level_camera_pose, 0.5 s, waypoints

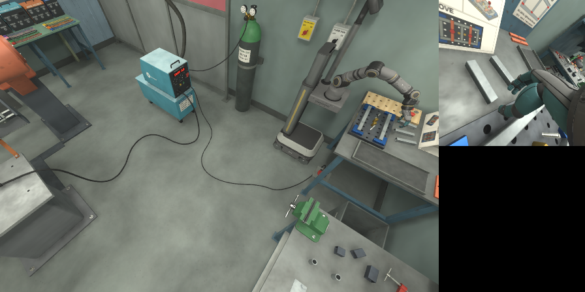R 1337 1062 909, 8 100 3, -9 4 -100, 36, tips 13 15 104, 18 63 105, 4 64 105. Base. Camera 1325, -1 83 56, 100 2 0
R834766477508600503491504400036t500500500i500500500m500500500 B500500500

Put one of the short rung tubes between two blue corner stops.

R850776469500600500458500409036
